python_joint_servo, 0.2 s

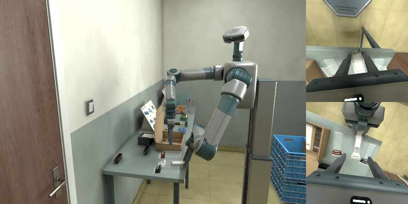R joints 90 -5 -119 94 87 -61 88, 480 125 192, 0 0 -100, -21 98 0, 86. L joints 26 29 -83 119 9 -95 96, 374 102 28, 32 7 -94, -21 98 0, 48. Torso joints 939. Base. Camera 274 1526 775, 22 -95 -21, -97 -22 -1
right.servo_j([1.563, -0.089, -2.072, 1.643, 1.516, -1.070, 1.533])
right.gripper.move(0.086)
left.servo_j([0.449, 0.504, -1.455, 2.085, 0.166, -1.666, 1.671])
left.gripper.move(0.048)
torso.move(0.939)
base.move(0.000, 0.000, 0.000)

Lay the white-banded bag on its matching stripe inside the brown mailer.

right.servo_j([1.537, -0.093, -2.091, 1.640, 1.486, -1.056, 1.550])
left.servo_j([0.368, 0.472, -1.578, 2.096, -0.162, -1.735, 1.749])
